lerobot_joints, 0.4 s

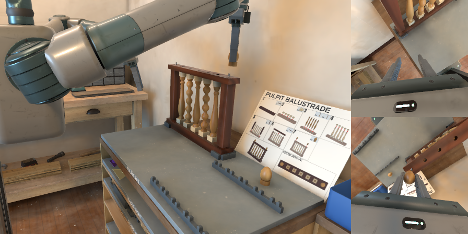R joints 114 13 -94 56 -71 104 -91, 718 -100 411, 0 0 -100, 70 71 0, 36. L joints 127 67 -123 121 -84 70 26, 541 359 232, 24 -12 -96, -43 -90 0, 60. Torso joints 752. Base. Camera 33 -869 497, 48 82 -30, 87 -50 3
{"right_j1.pos": 114.2, "right_j2.pos": 13.2, "right_j3.pos": -94.4, "right_j4.pos": 55.6, "right_j5.pos": -71.0, "right_j6.pos": 104.0, "right_j7.pos": -91.4, "right_grip.pos": 28, "left_j1.pos": 126.9, "left_j2.pos": 67.0, "left_j3.pos": -122.8, "left_j4.pos": 121.5, "left_j5.pos": -84.0, "left_j6.pos": 70.4, "left_j7.pos": 25.6, "left_grip.pos": 47, "t1.pos": 752.1, "forward.pos": 0.0, "left.pos": 0.0, "turn_left.pos": 0.0}

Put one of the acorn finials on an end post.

{"right_j1.pos": 112.8, "right_j2.pos": 12.8, "right_j3.pos": -94.4, "right_j4.pos": 57.8, "right_j5.pos": -71.4, "right_j6.pos": 102.1, "right_j7.pos": -89.1, "right_grip.pos": 19, "left_j1.pos": 125.5, "left_j2.pos": 67.7, "left_j3.pos": -123.2, "left_j4.pos": 122.1, "left_j5.pos": -85.8, "left_j6.pos": 69.5, "left_j7.pos": 26.6, "left_grip.pos": 47, "t1.pos": 752.1, "forward.pos": 0.0, "left.pos": 0.1, "turn_left.pos": 0.0}
